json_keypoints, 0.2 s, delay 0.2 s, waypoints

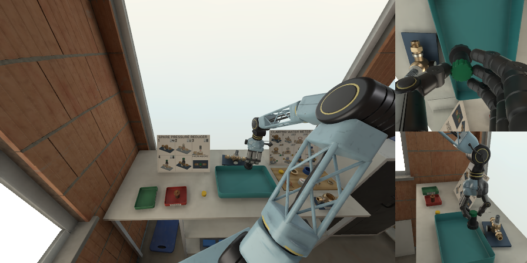R 512 -415 197, 0 0 -100, -84 55 0, 36, tips 0 -30 176, 30 24 177, 0 29 179, -30 23 177. Camera 23 171 857, 78 -30 -55, -36 -93 0
{"arm": {"points": [511.9, -414.6, 317.4, 535.4, -429.7, 197.5, 488.9, -399.3, 197.4], "thumb": [0.0, -29.5, 175.5], "index": [30.3, 23.8, 177.2], "middle": [0.0, 29.4, 178.8], "ring": [-30.3, 23.5, 177.2]}}

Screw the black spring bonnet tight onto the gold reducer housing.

{"arm": {"points": [593.6, -424.7, 347.4, 611.1, -434.9, 227.5, 576.7, -414.4, 227.4], "thumb": [0.0, -16.6, 171.6], "index": [30.3, 19.2, 176.2], "middle": [0.0, 16.9, 175.7], "ring": [-30.3, 18.8, 176.2]}}
